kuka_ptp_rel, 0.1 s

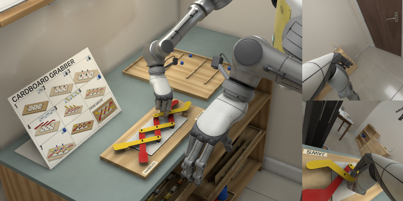R joints 37 56 -66 103 97 -51 -78, 483 -210 59, 8 7 -99, -38 93 4, 8, tips 16 34 134, 17 67 135, 7 48 68, -11 46 60. L joints 120 137 -102 137 -108 92 -111, 326 507 480, 0 -1 -100, -64 -76 1, 104, tips 9 10 133, 25 -112 135, 6 -113 135, -11 -113 131. Torso joints 913. Base. Camera 345 1254 1159, 10 -81 -58, -99 -10 -4

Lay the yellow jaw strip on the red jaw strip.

R: PTP_REL {A1 0.15, A2 -0.13, A3 -0.33, A4 -0.41, A5 0.23, A6 0.21, A7 -0.35}
R: GRIP(0.0)
